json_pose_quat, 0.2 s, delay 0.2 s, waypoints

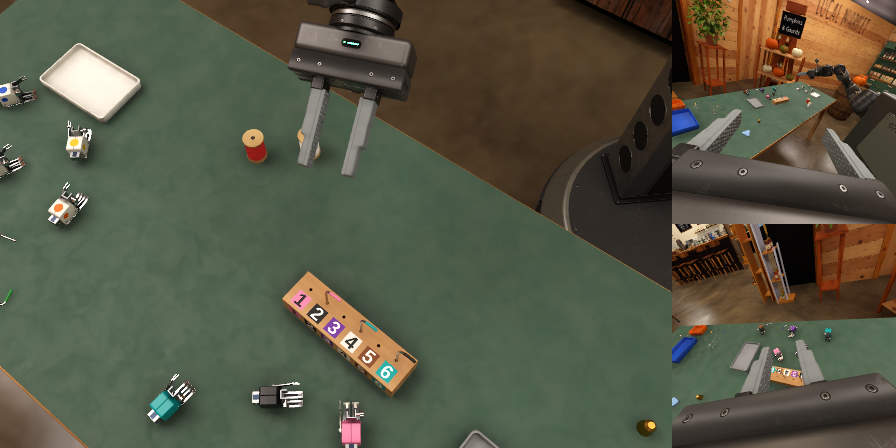R 281 -761 281, 84 -33 -43, -39 -92 -6, 33. L 462 64 400, -7 -98 -19, -100 7 4, 110. Camera 621 -759 820, -45 0 -89, 8 100 -4
{"right": {"position": [0.281, -0.761, 0.281], "rotation": [0.082, 0.826, -0.182, 0.527], "gripper": 0.033}, "left": {"position": [0.462, 0.064, 0.400], "rotation": [0.475, 0.536, -0.555, 0.424], "gripper": 0.110}}

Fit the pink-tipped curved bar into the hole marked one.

{"right": {"position": [0.278, -0.756, 0.175], "rotation": [0.077, 0.870, -0.169, 0.457], "gripper": 0.016}, "left": {"position": [0.463, 0.064, 0.400]}}
